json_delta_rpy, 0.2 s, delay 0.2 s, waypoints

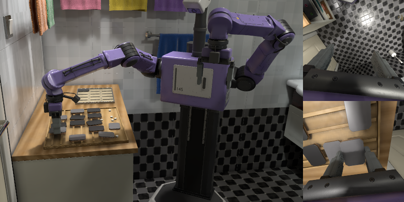R 593 -452 60, 0 0 -100, 80 60 0, 52. L 486 172 317, 0 0 -100, 0 100 0, 94. Base. Camera 1521 363 597, -87 -36 -33, -39 92 3

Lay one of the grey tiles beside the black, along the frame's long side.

{"right": {"position": {"x": -106.6, "y": -56.1, "z": 10.0}, "rotation": {"roll": 0.0, "pitch": 0.2, "yaw": 0.0}, "grip": 0.47}, "left": {"position": {"x": 0.3, "y": -0.5, "z": 0.1}, "rotation": {"roll": 0.0, "pitch": -0.1, "yaw": 0.0}}, "base": {"forward": 0.0, "left": 0.0, "turn_left": -0.1}}
